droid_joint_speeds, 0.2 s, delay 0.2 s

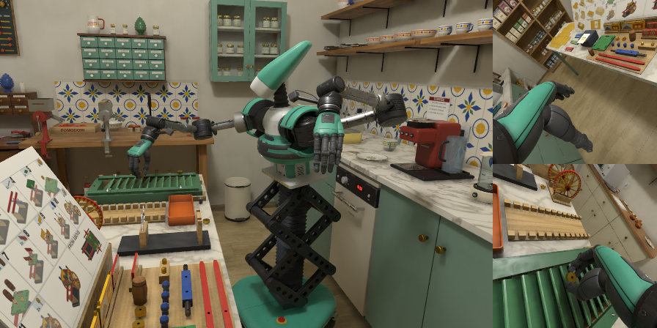R joints 80 33 -62 81 67 -67 9, 635 -94 957, 0 1 -100, 83 55 0, 16, tips 15 30 124, 24 62 126, 6 60 125, -10 42 56, -22 42 51. L joints 77 143 -50 125 93 -75 47, 235 567 1130, 1 0 -100, -57 -82 -1, 96, tips 15 12 123, 21 -106 124, 4 -106 125, -13 -107 122, -28 -104 102. Torso joints 232. Base. Camera 779 1340 1366, -38 -89 -25, -92 39 2

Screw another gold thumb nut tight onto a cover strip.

[0.07, -0.02, 0.15, -0.66, 0.14, 0.06, -0.51, 1.00, -0.002, 0.019, -0.011, 0.000, -0.008, -0.003, 0.001, -0.007, -0.007, 0.000, 0.000, 0.000, 0.000, 0.000, 0.000, 0.00, 0.00, 0.00, 0.00, 0.00, 0.00, 0.00, 0.00, 0.000, 0.000, 0.000, 0.000, 0.000, 0.000, 0.000, 0.000, 0.000, 0.000, 0.000, 0.000, 0.000, 0.000, 0.000, 0.000, 0.000, 0.000, 0.00]
